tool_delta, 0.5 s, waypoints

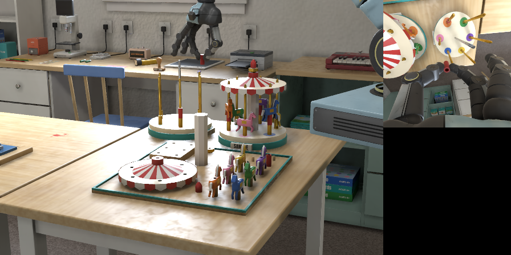R 32 301 2081, -8 100 4, -84 -9 54, 9, tips 0 -18 175, 30 95 176, 0 14 177, -30 96 176. Base. Camera 575, 0 26 97, 100 1 0

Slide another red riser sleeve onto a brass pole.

R477515517499500496491t500510496i500500500m500483493r500500500 B500500500
